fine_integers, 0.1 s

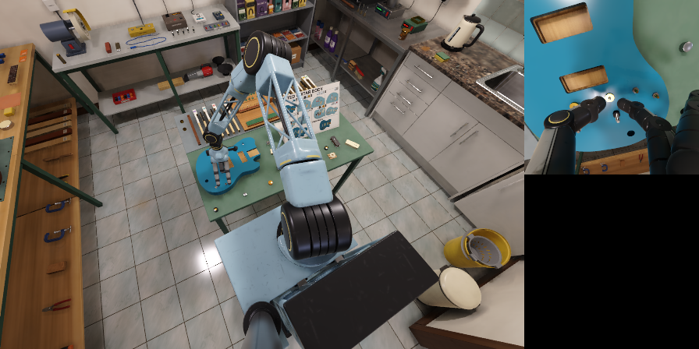R 668 71 83, -7 3 -100, -94 33 7, 18, tips 0 -22 176, 30 124 157, 0 20 178, -30 124 157. Camera -2 172 1118, 43 -23 -87, -48 -88 0
66825,7054,8291,17963,-25280,-912,1843,0,-2191,17577,3034,12447,15725,0,1982,17810,-3034,12407,15721

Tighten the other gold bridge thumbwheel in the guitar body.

66837,7061,8075,17909,-25315,-918,1841,0,-2182,17584,3034,12472,15717,0,1938,17825,-3034,12342,15792
